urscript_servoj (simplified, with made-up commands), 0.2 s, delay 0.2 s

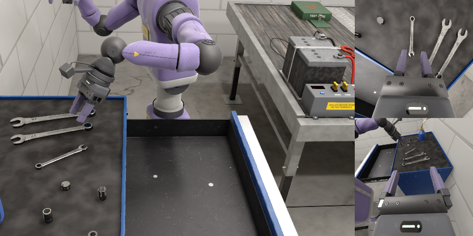R joints 39 28 10 121 -81 86 -21, 342 -96 1200, 29 94 -15, 96 -29 1, 68. L joints -18 94 27 109 75 -66 -139, 385 372 1076, 55 12 -82, 28 -96 5, 29. Torso joints 408. Camera 484 1206 1631, -33 -76 -56, -93 36 6
right: servoj([0.6851, 0.4828, 0.1692, 2.1069, -1.4075, 1.4952, -0.3585])
right: rq_move(0)
left: servoj([-0.3101, 1.6322, 0.4750, 1.8991, 1.3107, -1.1469, -2.4189])
left: rq_move(146)
set_torso([0.408])

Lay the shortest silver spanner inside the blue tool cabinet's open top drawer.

right: servoj([0.6841, 0.4834, 0.1706, 2.1103, -1.4059, 1.4955, -0.3566])
left: servoj([-0.8467, 2.0781, 0.5314, 1.4198, 1.7494, -0.8719, -2.5661])
